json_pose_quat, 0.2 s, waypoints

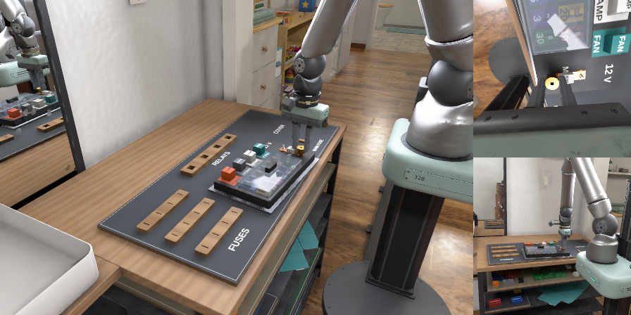R 104 -317 71, 0 0 -100, -12 -99 0, 23. Base. Camera 948 -71 521, -77 -41 -49, -47 88 0
{"arm": {"position": [0.104, -0.317, 0.071], "rotation": [0.001, -0.998, 0.058, -0.002], "gripper": 0.023}, "base": [0.000, 0.000, 0.000]}

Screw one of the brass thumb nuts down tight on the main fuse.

{"arm": {"position": [0.103, -0.318, 0.071], "rotation": [0.000, -0.958, 0.285, -0.002], "gripper": 0.001}}
